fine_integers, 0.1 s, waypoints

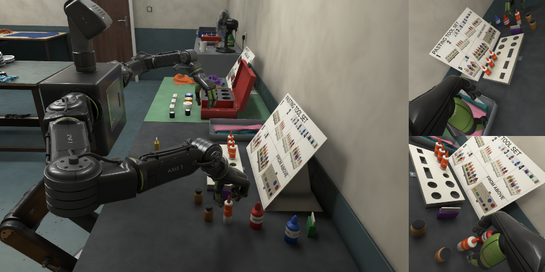R 472 -260 88, -2 2 -100, 82 57 -1, 40, tips 15 20 124, 24 75 125, 7 75 125, -10 40 66, -22 39 59. L 412 309 174, 1 0 -100, -78 63 -1, 43, tips 15 -17 124, 23 -76 126, 7 -76 126, -10 -40 66, -21 -39 60. Base. Camera 377 -928 620, 3 90 -44, 100 -2 2
47157,-26003,8761,-14381,-27672,-80,4021,1495,1954,12434,2375,7471,12509,661,7480,12527,-980,4018,6647,-2166,3932,5941,41155,30922,17442,-13471,28252,-71,4345,1479,-1730,12430,2331,-7566,12591,657,-7584,12569,-987,-4037,6551,-2116,-3933,5970,0,0,0

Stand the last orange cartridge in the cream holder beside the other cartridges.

47140,-26017,6829,-14390,-27686,-116,4045,1502,1889,12446,2308,7512,12510,662,7440,12488,-982,4026,6680,-2143,3866,5951,41144,31015,17444,-13521,28230,-29,4381,1494,-1687,12432,2329,-7570,12589,655,-7589,12565,-993,-4034,6561,-2086,-3937,5975,5,21,3
